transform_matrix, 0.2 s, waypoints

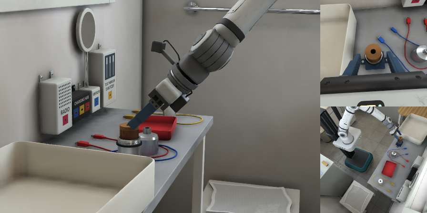R 681 216 135, 69 -8 -72, -10 -99 1, 60. Camera 464 1340 429, 15 -96 -23, -99 -15 2
matrix: 0.713 -0.101 0.694 0.681 -0.067 -0.995 -0.075 0.216 0.698 0.007 -0.716 0.135; gripper: 0.060

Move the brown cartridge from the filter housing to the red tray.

matrix: 0.712 -0.100 0.695 0.700 -0.067 -0.995 -0.074 0.214 0.699 0.006 -0.716 0.116
